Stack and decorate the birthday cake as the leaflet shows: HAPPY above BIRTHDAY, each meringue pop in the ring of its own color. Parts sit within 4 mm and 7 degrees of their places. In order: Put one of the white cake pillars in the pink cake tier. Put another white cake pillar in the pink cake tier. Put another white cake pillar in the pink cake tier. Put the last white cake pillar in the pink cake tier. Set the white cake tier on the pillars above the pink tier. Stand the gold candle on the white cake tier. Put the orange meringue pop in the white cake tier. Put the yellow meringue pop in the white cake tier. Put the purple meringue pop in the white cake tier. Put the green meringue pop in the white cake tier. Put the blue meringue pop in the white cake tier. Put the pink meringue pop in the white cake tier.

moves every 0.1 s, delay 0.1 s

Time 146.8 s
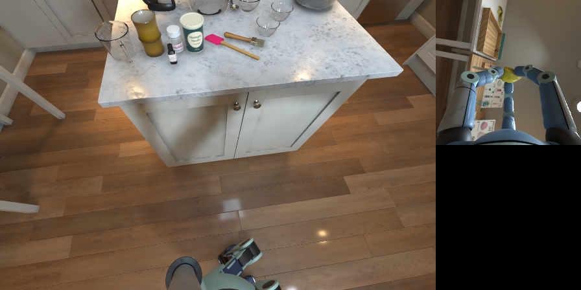C561 R684554215570524433487412455023t500482646i518510646m483510646e568516215 E553562

E345449
E350451
E363455
E387463
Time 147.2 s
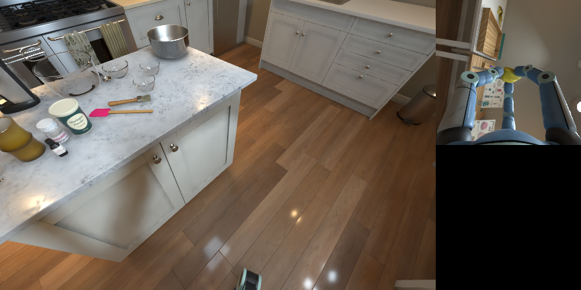C549 R656558330597524491517412456023t500482646i518510646m483510646e564521259 E516549

E417473
E451484
hold
hold
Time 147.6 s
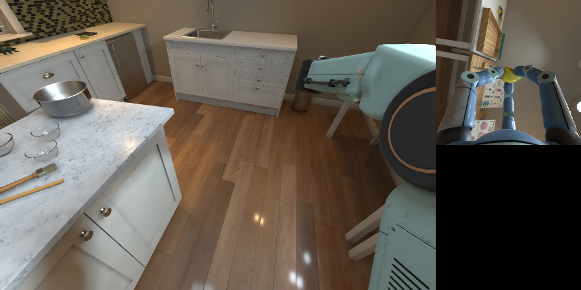C542 R612561377594524524531412465023t500482646i518510646m483510646e550523278 E495543

hold
hold
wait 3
B501499497
B503497492
